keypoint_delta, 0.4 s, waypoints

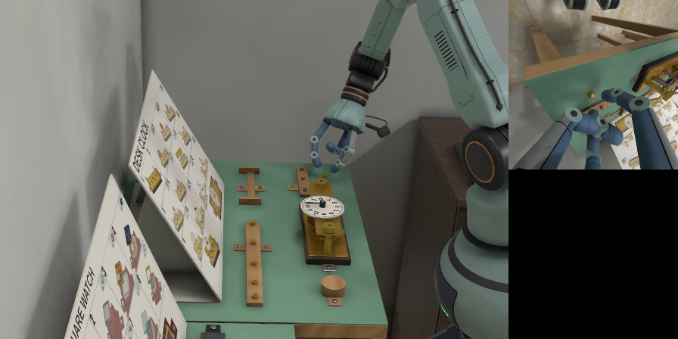R 198 858 1672, -33 81 -49, -45 -59 -67, 34, tips 0 29 102, 20 11 147, -20 11 147. Base. Camera 1687, 2 46 89, 100 -4 0

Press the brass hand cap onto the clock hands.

R500516500502503503498497497t500500500i501500501m499500501 B500500500
